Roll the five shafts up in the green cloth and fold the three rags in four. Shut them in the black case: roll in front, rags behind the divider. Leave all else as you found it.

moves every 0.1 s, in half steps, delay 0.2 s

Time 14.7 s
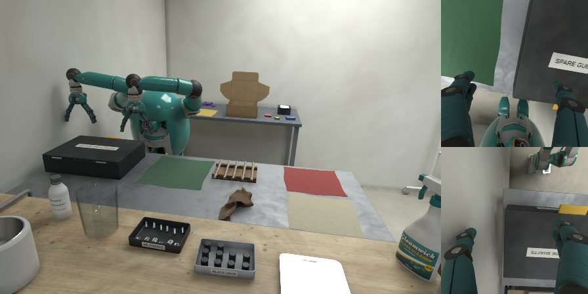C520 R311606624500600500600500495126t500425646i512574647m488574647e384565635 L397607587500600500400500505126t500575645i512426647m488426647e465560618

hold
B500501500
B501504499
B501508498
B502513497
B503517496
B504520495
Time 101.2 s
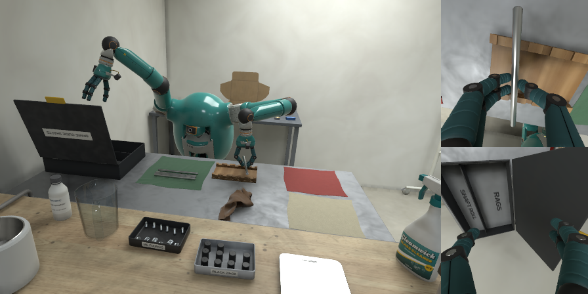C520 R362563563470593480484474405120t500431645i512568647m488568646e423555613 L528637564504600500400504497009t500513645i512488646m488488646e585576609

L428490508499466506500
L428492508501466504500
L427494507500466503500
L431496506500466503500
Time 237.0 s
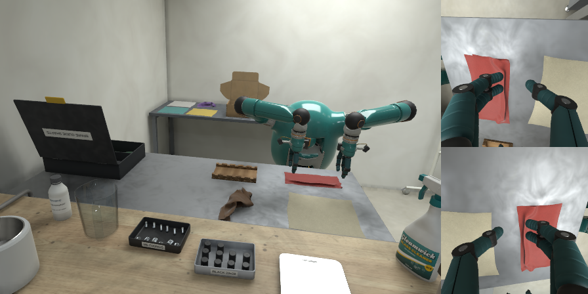C520 R582625536501600507517493598037t500472646i512526647m488526647e528570584 L633626528501600507483507402037t500527645i512474646m488474647e701564555

R498472491488500501500 L500472490490500500500
R498484494 L498484494
Re502490503
hold
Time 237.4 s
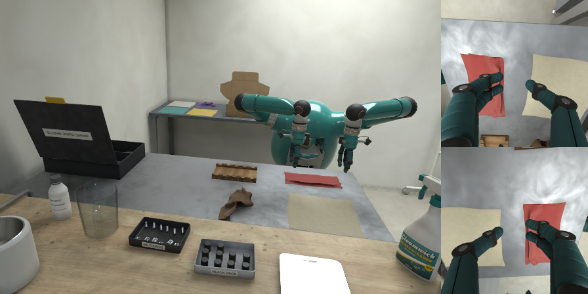C520 R581620534500600500517500599037t500472646i512526647m488526647e527567585 L633620526500600500483500402037t500527645i512474646m488474647e701561556

hold
R505500506500490500500 L506498501
R510500510500480500500 L514494502
R513500513500474500500 L520492502
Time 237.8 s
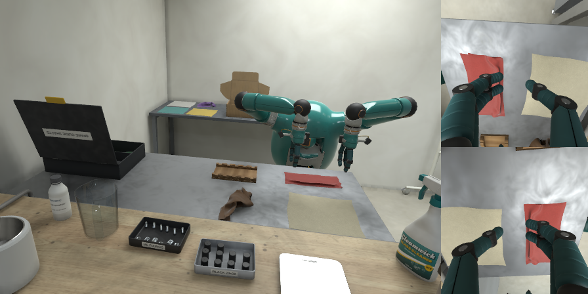C520 R582620534500600500514500599037t500472646i512526647m488526647e528566585 L633620526500600500483500402037t500527645i512474646m488474647e702561556

R515498516500470500500 L522492503
R516498518500468500500 L524492504
R516498518500466500500 L524490504
R516500518500466500500 L524490504
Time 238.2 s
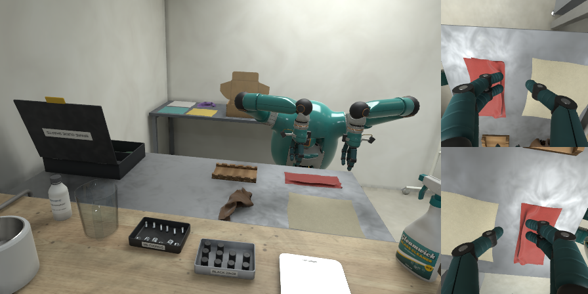C520 R584619537500600500496500600037t500472646i512526647m488526647e528567585 L637619526500600500483500402037t500527645i512474646m488474647e705561557

R516498518500464500500 L525490503
R518498519500464500500 L525490503e521490514
R519500518500464500500 L524488504e521492514
R519500518500466500500 L524490504e521496511
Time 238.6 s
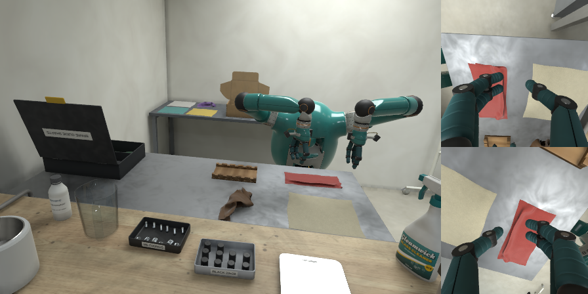C520 R589619541500600499467501594037t500472646i512526647m488526647e528567585 L643616527500600500483500402037t500527645i512474646m488474647e711560560

R518500516503466500500 L524492504
R520500515502468499500 L521492504
R520504515500468500500 L519494505500500500500
R521506514500466500500 L518492504
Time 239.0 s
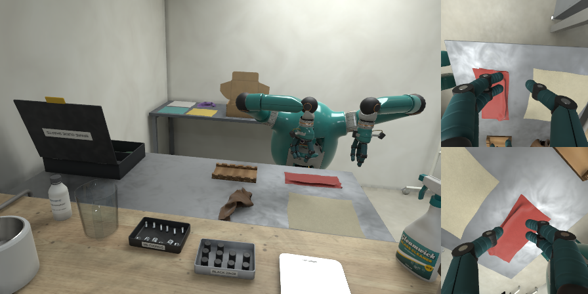C520 R592619545500600500447500585037t500472646i512526647m488526647e529567584 L648614528500600500483500401037t500527645i512474646m488474647e714559562

R524512514500466500500 L518492504
R525520513500464500500 L518494504
R527524512500464500500e514508489 L518494506
R528528513500464500500e514508489 L518494506
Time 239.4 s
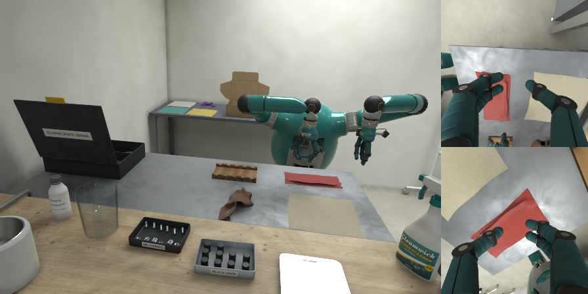C520 R598622548500600500425500566037t500472646i512526647m488526647e532569582 L652613529500600500483500401037t500527645i512474646m488474647e718559564

R528530513500464500500 L518494506
R527530512500464500500 L515494506
R527532512500464500500 L514496505
R526530510500468500500 L514496505
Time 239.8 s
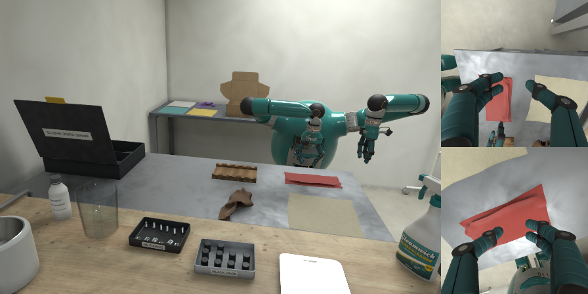C520 R603627550500600500411500546037t500472646i512526647m488526647e534571580 L655611530500600500483500402037t500527645i512474646m488474647e721559565

R523528510500472500500 L514496505
R519522508499474498500 L512496503
R515518506500480497500 L510496503
R508510504502488499500
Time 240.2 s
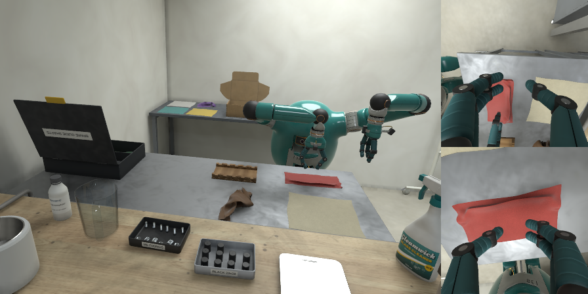C520 R609634553500600500402500522037t500472646i512526647m488526647e538576576 L659610531500600500483500401037t500527645i512474646m488474647e724560567

hold
hold
R503516500
R504534499
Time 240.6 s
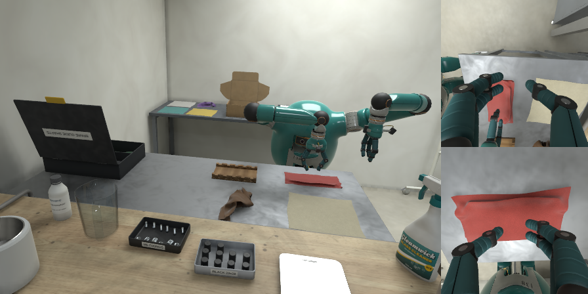C520 R610635553500600500401500517037t500472646i512526647m488526647e539577575 L659610531500600500483500401037t500527645i512474646m488474647e724560568

R504544499
R503544498
R502536499
R500528500
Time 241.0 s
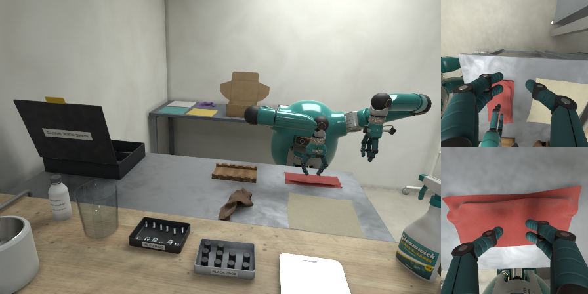C520 R611643553500600500401500517037t500472646i512526647m488526647e539581574 L659610531500600500483500401037t500527645i512474646m488474647e724560567

R502520499
R502516499
R500510500
R498508501e498496501
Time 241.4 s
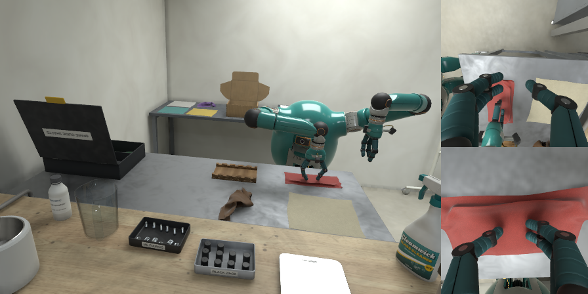C520 R611648553500600500401500517037t500472646i512526647m488526647e539584573 L659610531500600500483500401037t500527645i512474646m488474647e724560567

hold
R500504500
hold
Ri500501500
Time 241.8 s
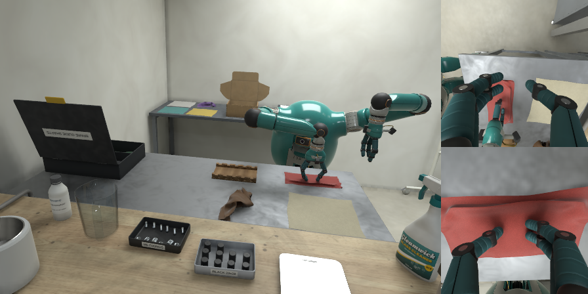C520 R611649553500600500401500517037t500472646i512526646m488526646e540583573 L659610531500600500483500401037t500527645i512474646m488474647e724560567

Rt500504500i500496500m500496500
Rt500505500
Rt500505500i500496500m500495500
Rt500505500i500496500m500496500
Rt500505500i500496500m500496500
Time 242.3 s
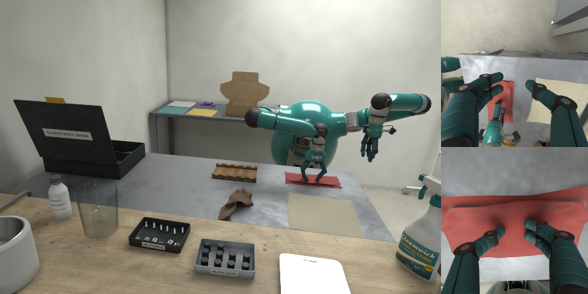C520 R611649553500600500401500517029t500476646i512523646m488523646e540583573 L659610531500600500483500401037t500527645i512474646m488474647e724560567

Rt500505500i500496500m500496500
Rt500505500i500496501m500496501
Rt500506499i500496500m500496500
Rt500506500i500495500m500495500
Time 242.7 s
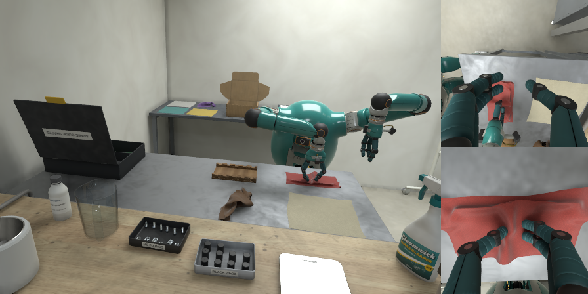C520 R611649553500600500401500517021t500481646i512519647m488519647e540583573 L659610531500600500483500401037t500527645i512474646m488474647e724560567

Rt500505500i500494500m500494500
Rt500505500i500495500m500495500
Rt500505500i500495500m500495500
Rt500505500i500495500m500495500
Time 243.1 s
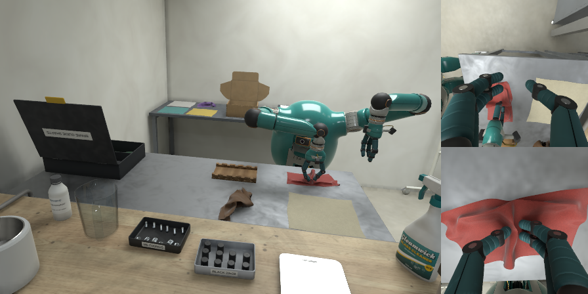C520 R611649553500600500401500517011t500487646i512514647m488514647e540583573 L659610531500600500483500401037t500527645i512474646m488474647e724560567

Rt500505500i500495500m500495500
Rt500506500i500495500m500494500
Rt500501499i500494499m500498499
Ri500494500
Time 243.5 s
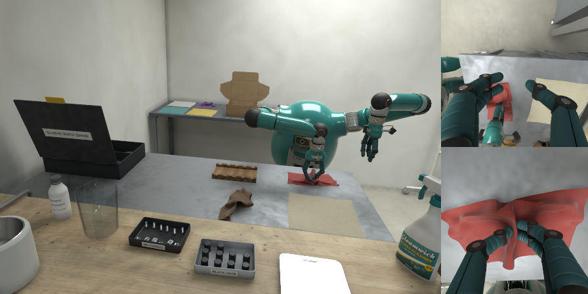C520 R611649553500600500401500517003t500491647i512509647m488511648e540583573 L659610531500600500483500401037t500527645i512474646m488474647e724560567

Ri500494500
Ri500494500
Rt500503499i500498499
Rt500507498i500497498m500496499
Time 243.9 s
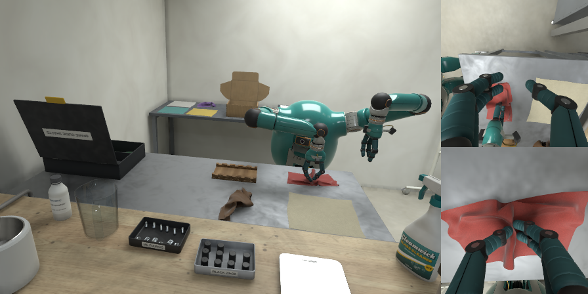C520 R611649553500600500401500517002t500488646i512504647m488510647e539583573 L659610531500600500483500401037t500527645i512474646m488474647e724560567

Rt500509496i500495497m500494498
hold
hold
Ri500495498
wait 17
R498498501
R498492501
R500486500
R500482500t500506498
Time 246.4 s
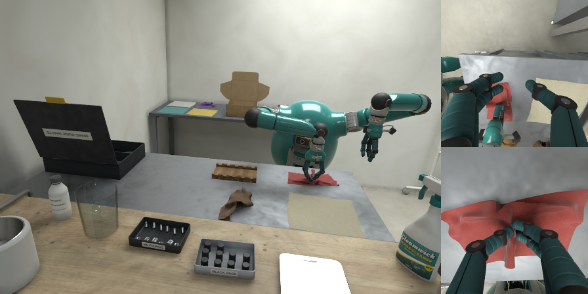C520 R611648553500600500401500517000t500491645i512504646m488509646e539583573 L659610531500600500483500401037t500527645i512474646m488474647e724560567

R500480500m500498499
R500478500
R500478500
R500476500
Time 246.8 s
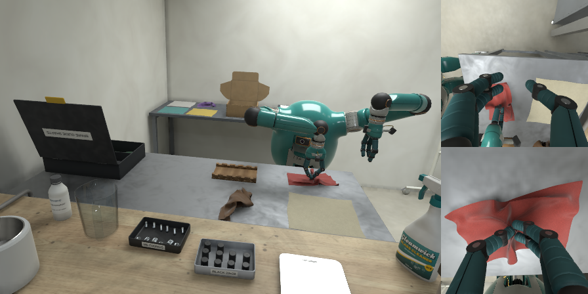C520 R611645553500600500401500517000t500492645i512504646m488507646e539581574 L659610531500600500483500401037t500527645i512474646m488474647e724560567

R502474499
R500472500
R500466500
R500462500
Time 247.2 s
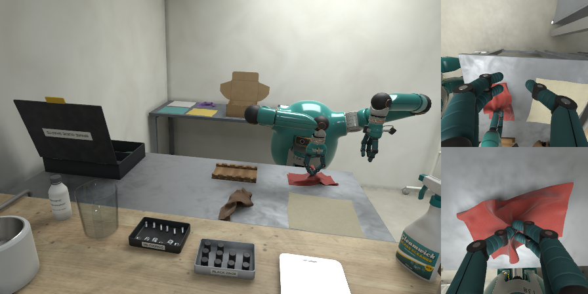C520 R611639553500600500401500517000t500492645i512504647m488507645e539578574 L659610531500600500483500401037t500527645i512474646m488474647e724560567

R500458500
R500456500
R500454500
R500452500
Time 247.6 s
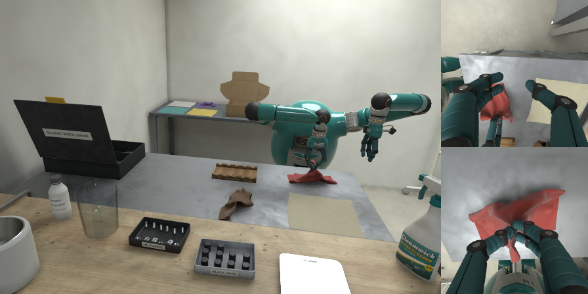C520 R611631553500600500401500517000t500492645i512504647m488507645e540574576 L659610531500600500483500401037t500527645i512474646m488474647e724560567

R500452500
R500454500
R500458500e505474509
R500462500
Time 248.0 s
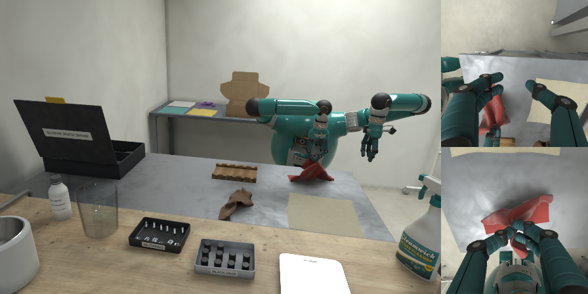C520 R611620553500600500401500517000t500492645i512504647m488507645e541570577 L659610531500600500483500401037t500527645i512474646m488474647e724560567

R500466500
R500474500
R500484500
hold
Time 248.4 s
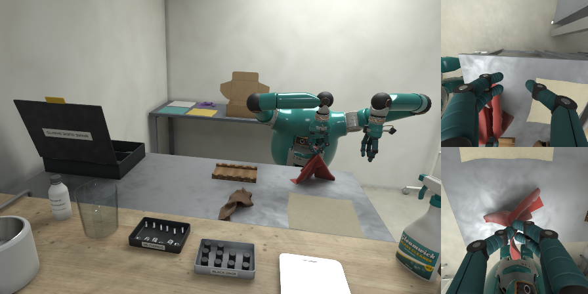C520 R611612553500600500401500517000t500492645i512505647m488507645e542565578 L659610531500600500483500401037t500527645i512474646m488474647e724560567

hold
hold
hold
hold
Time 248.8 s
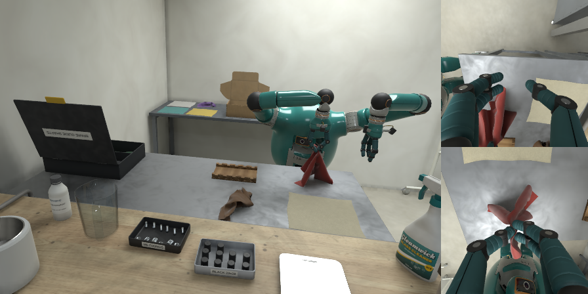C520 R611611553500600500401500517000t500492645i512505647m488507645e542565579 L659610531500600500483500401037t500527645i512474646m488474647e724560567

hold
hold
hold
hold
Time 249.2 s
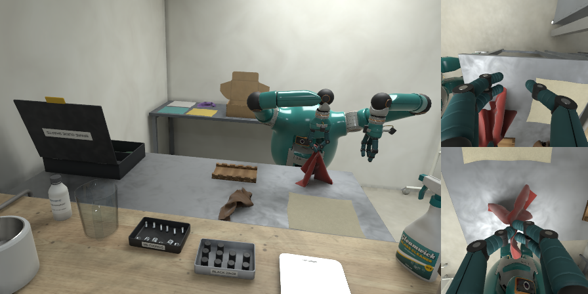C520 R611611553500600500401500517000t500492645i512505647m488507645e542565579 L659610531500600500483500401037t500527645i512474646m488474647e724560567

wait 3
R499504486496500501500
R498506471494500502500
R495508461493500501500
R494510457491500502500
R493512455491500502500
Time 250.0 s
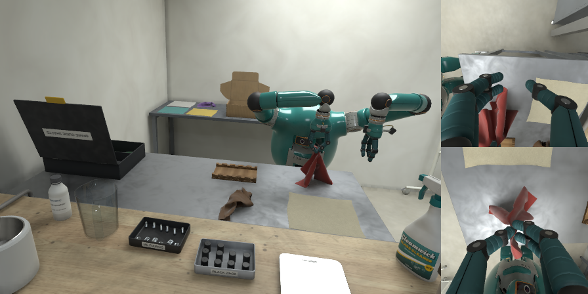C520 R611612549499600497401500517000t500492645i512505647m488507645e543566578 L659610531500600500483500401037t500527645i512474646m488474647e724560567

R494512454491500502500
R495512451488500501500
R496512452488500501500
R494514457491500502500
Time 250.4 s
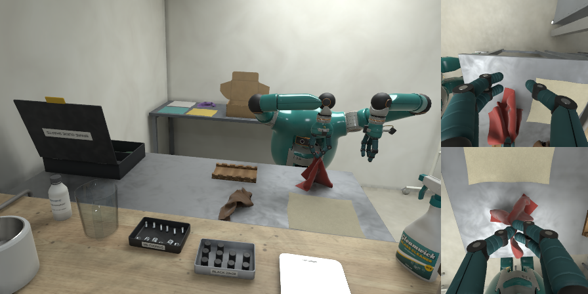C520 R609614540498600492401500517000t500492645i512505647m488507645e544568577 L659610531500600500483500401037t500527645i512474646m488474647e724560567

R494516459491500502500
R495520461490500500500
R496520462490500500500
R496522462491500502500
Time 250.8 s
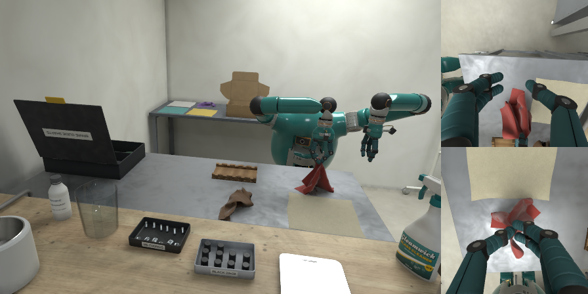C520 R608618529497599484401500517000t500492645i512505647m488507645e545570575 L659610531500600500483500401037t500527645i512474646m488474647e724560567

R495524461491500502500
R493526462491500502500
R494526464490500500500
R494526464490500500500e506506495
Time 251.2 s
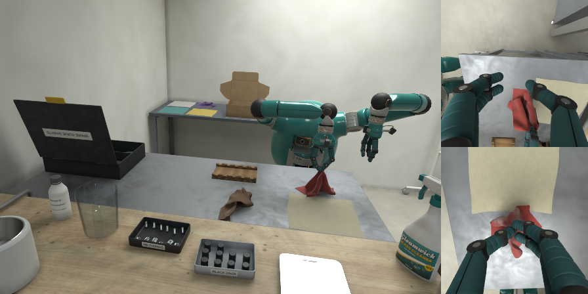C520 R606623521496598478401500517000t500492645i512505647m488507645e546573573 L659610531500600500483500401037t500527645i512474646m488474647e724560567

R494528464491500502500e505508496
R494526464491500502500
R494528464490500500500
R493528462488500501500
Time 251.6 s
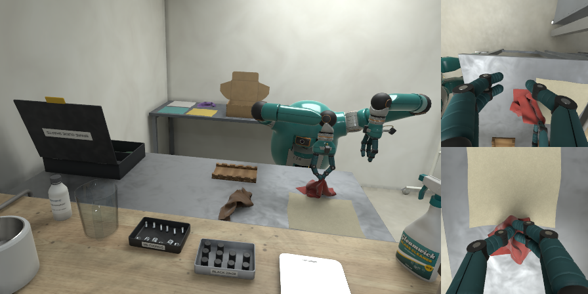C520 R605628513495596472401500517000t500492645i512504647m488507645e548576572 L659610531500600500483500401037t500527645i512474646m488474647e724560568

R494528459490500503500
R494530459491500502500
R494530459490500500500
R495530461488500501500
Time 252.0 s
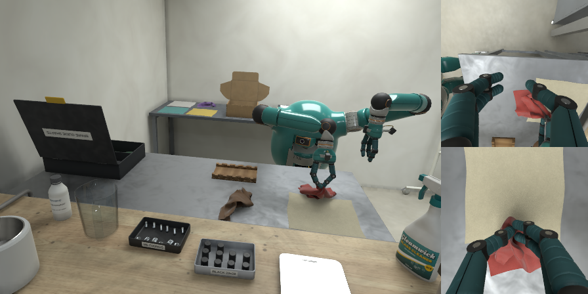C520 R604635504494594465401500517000t500492645i512504647m488507645e549580571 L659610531500600500483500401037t500527645i512474646m488474647e724560568

R494530464491500502500
R494524469493500501500
R495518474493500501500
R497510487
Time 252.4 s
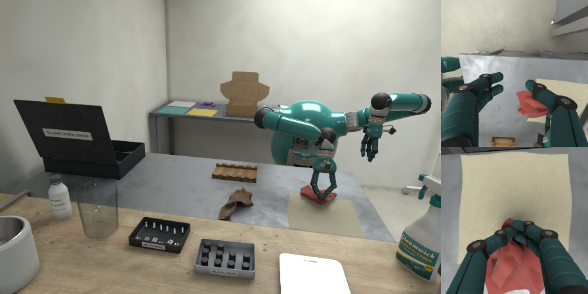C520 R602641496493591459401500517000t500492645i512504647m488507645e551584569 L659610531500600500483500401037t500527645i512474646m488474647e724560568

R499504496
R500500500
hold
hold
R496490501499498496500 L490506500500490500500
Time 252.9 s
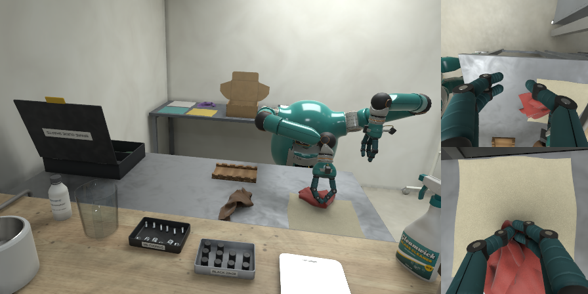C520 R602643493493590457401500517000t500492645i512504647m488507645e551585569 L659610531500600500483500401037t500527645i512474646m488474647e724560568

R492482503498496491500 L477510500500478500500
R490478503499496488500 L467512503500472500500
R488478504500494487500 L464512503500470500500
R488474504500492484500 L461516502500466500500
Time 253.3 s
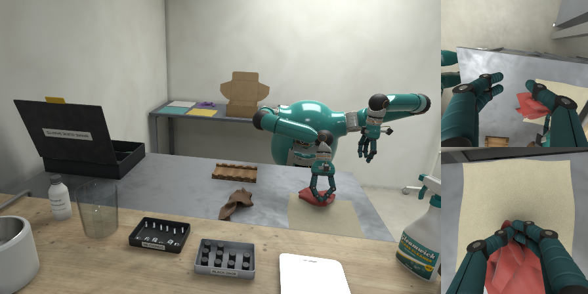C520 R601640494498590456401505515000t500492645i512504647m488507645e547584570 L655612532500600500496500400037t500527645i512474646m488474647e721559566

R487472505500492484500 L460516501500464500500e469490489
R485474504500494484500 L459518499500466500500e467490490
R488476504500494484500 L459518499498466501500e466492489
R488480504502494486500 L459520499498466501500
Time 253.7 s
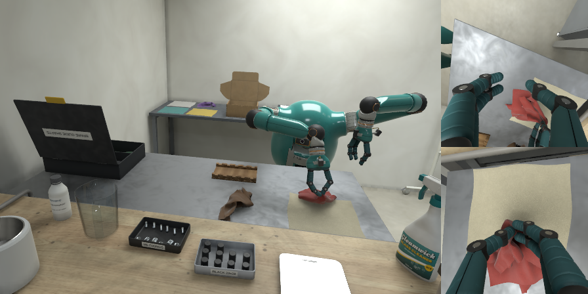C520 R598634495511589456402516509000t500492645i512504647m488507645e539584573 L646615532501600500521500402037t500527645i512474646m488474647e714557563

R491478505502494486500 L458524498500466500500
R491482505502494486500 L455532495501466502500
R489482506505494486500 L451534493500466503500
R491484507505496486500 L451538490500466500500
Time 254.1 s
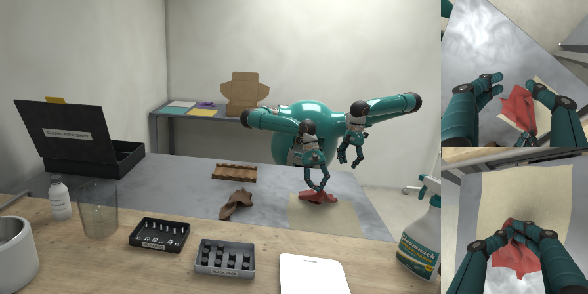C520 R596629496522588458404527505000t500492645i512505647m488507645e534584576 L637621532500600500545500411037t500527645i512474646m488474647e706557560

R491484507505496486500 L451542490500464500500
R492484506505496486500 L453542491500466500500
R491486505506496488500 L455538492498468501500
R492488503504496489500 L463532491498474501500
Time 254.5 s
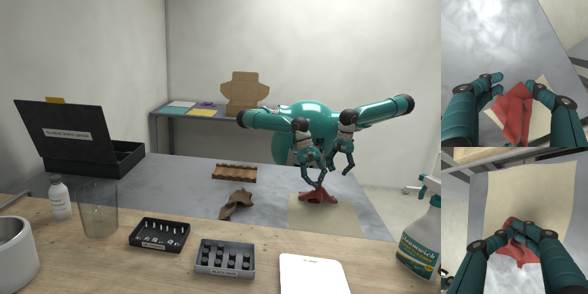C520 R595626498532587462407536503000t500492645i512505647m488507645e530586577 L626629530500600500567500426037t500527645i512474646m488474647e696559556

R495490504504496492500 L468526492500478500500
L483516495500488500500
R498498501 L494506499
hold
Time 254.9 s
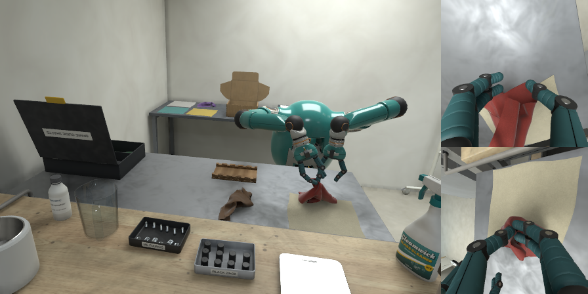C520 R594624498538586465409541502000t500492645i512505647m488506645e528586578 L620635528501600500578500437037t500527645i512474646m488474647e689561554

hold
hold
hold
R500500500500500497500 L498504494498506507500
R498502501499498496500 L494510489497514515500
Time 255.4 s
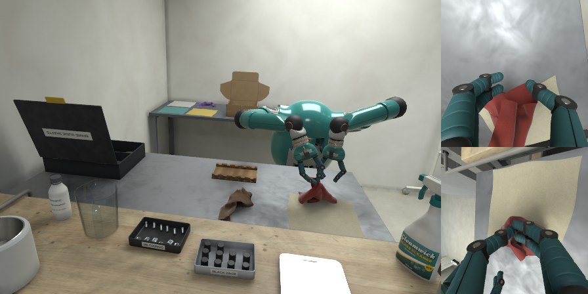C520 R593624498538586465409541502000t500492645i512505647m488506645e528586578 L620635528500600500578500437037t500527645i512474646m488474647e689561554

R497502502499498496500 L493516485496522521500
R497500502499498496500 L492518486494524522500e533516497
R497500502498498494500 L492518486493524523500
R497502505 L490518485494524522500
